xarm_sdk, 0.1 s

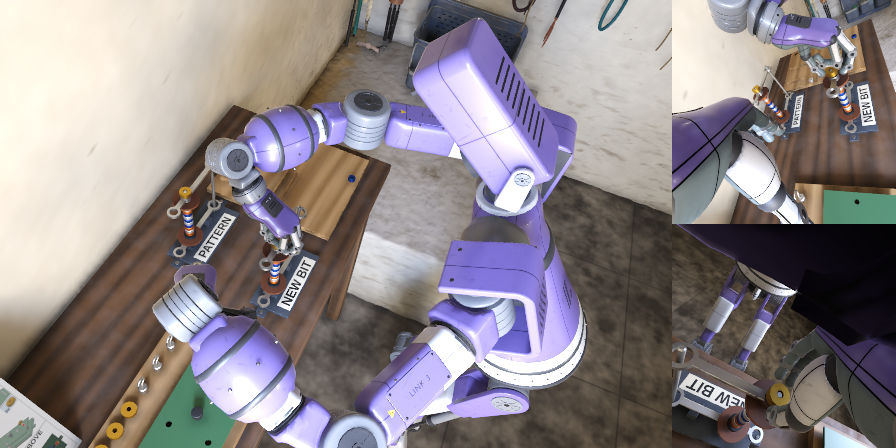R 438 97 202, 0 1 -100, -99 12 0, 31, tips 15 24 124, 24 70 125, 6 70 126, -10 40 66. L 479 325 266, 0 0 -100, -47 88 0, 96, tips 15 12 123, 21 -106 124, 4 -106 125, -13 -107 122. Base. Camera 213 745 1156, 11 -61 -78, -93 -34 13
right.set_servo_cartesian([438.1, 97.4, 201.9, 179.9, 0.4, -96.9])
right.set_gripper_position(275)
right.move_thumb(15.1, 23.8, 124.4)
right.move_index(23.6, 69.8, 125.3)
right.move_middle(6.2, 69.9, 125.5)
right.move_ring(-9.8, 40.3, 65.9)
left.set_servo_cartesian([478.7, 325.4, 266.4, 179.9, 0.1, -151.8])
left.set_gripper_position(850)
left.move_thumb(15.1, 12.0, 123.1)
left.move_index(21.1, -105.7, 124.2)
left.move_middle(4.0, -106.2, 125.3)
left.move_ring(-12.5, -106.9, 121.5)
base.move(0.0, 0.0, 0.0)

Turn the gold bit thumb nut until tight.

right.set_servo_cartesian([438.1, 97.2, 201.8, 180.0, 0.0, -96.9])
right.set_gripper_position(260)
right.move_thumb(15.2, 25.3, 124.4)
right.move_index(23.6, 68.2, 125.2)
right.move_middle(6.1, 67.9, 125.5)
right.move_ring(-9.8, 40.5, 65.3)
left.set_servo_cartesian([478.4, 325.8, 266.7, 179.9, 0.1, -151.8])
base.move(0.0, 0.1, 0.0)
